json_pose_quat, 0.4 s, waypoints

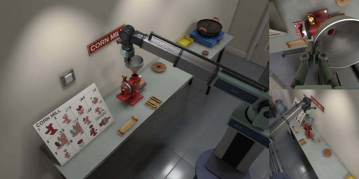R 270 -767 330, 0 0 -100, -98 21 0, 2. Base. Camera 1062 -35 1275, -51 -44 -74, -65 76 0
{"arm": {"position": [0.270, -0.767, 0.330], "rotation": [0.000, -0.629, 0.777, 0.000], "gripper": 0.002}, "base": [0.000, 0.000, 0.000]}

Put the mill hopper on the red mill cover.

{"arm": {"position": [0.279, -0.762, 0.317], "rotation": [0.001, -0.629, 0.777, 0.000], "gripper": 0.000}}
